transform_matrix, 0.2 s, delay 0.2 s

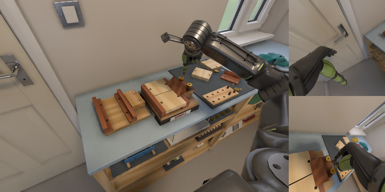R 484 -447 187, 4 -6 -100, 66 -75 7, 0, tips 15 37 124, 16 58 125, 6 44 69, -10 41 61, -22 40 55. L 479 329 318, 0 0 -100, -100 0 0, 96, tips 15 12 123, 21 -106 124, 4 -106 125, -13 -107 122, -28 -104 102. Base. Camera 95 -38 513, 65 -33 -69, -45 -89 0
right matrix: 0.752 0.658 0.040 0.484 0.660 -0.749 -0.060 -0.447 -0.009 0.071 -0.997 0.187; gripper: 0.000; thumb: 0.015 0.037 0.124; index: 0.016 0.058 0.125; middle: 0.006 0.044 0.069; ring: -0.010 0.041 0.061; little: -0.022 0.040 0.055
left matrix: -0.003 -1.000 -0.004 0.479 -1.000 0.003 -0.004 0.329 0.004 0.004 -1.000 0.318; gripper: 0.096; thumb: 0.015 0.012 0.123; index: 0.021 -0.106 0.124; middle: 0.004 -0.106 0.125; ring: -0.013 -0.107 0.122; little: -0.028 -0.104 0.102
base: 0.000 0.000 0.000

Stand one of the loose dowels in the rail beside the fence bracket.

right matrix: 0.541 0.839 0.054 0.515 0.841 -0.540 -0.045 -0.349 -0.008 0.070 -0.998 0.185; thumb: 0.015 0.040 0.123; index: 0.016 0.055 0.124; little: -0.021 0.040 0.055
left matrix: -0.003 -1.000 -0.004 0.479 -1.000 0.003 -0.005 0.330 0.005 0.004 -1.000 0.317; thumb: 0.015 0.011 0.123
